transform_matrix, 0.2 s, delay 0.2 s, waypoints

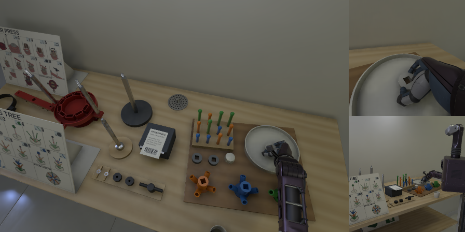R 281 -691 12, 57 4 -82, 7 -100 1, 24, tips 13 14 91, 14 65 92, 5 37 58, -8 34 52, -17 33 47. Base. Camera 144 -228 747, 52 -22 -83, -46 -89 -5
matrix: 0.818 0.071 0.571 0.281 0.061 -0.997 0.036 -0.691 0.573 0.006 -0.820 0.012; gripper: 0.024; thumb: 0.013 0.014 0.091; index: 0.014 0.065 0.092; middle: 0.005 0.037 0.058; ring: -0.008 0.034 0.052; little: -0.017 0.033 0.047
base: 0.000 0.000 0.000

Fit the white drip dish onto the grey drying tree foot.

matrix: 0.817 0.071 0.572 0.281 0.055 -0.997 0.045 -0.690 0.574 -0.005 -0.819 0.026; gripper: 0.009; thumb: 0.013 0.018 0.090; index: 0.014 0.059 0.090; middle: 0.006 0.037 0.055; ring: -0.008 0.034 0.051; little: -0.017 0.033 0.045
base: 0.000 0.000 -0.001
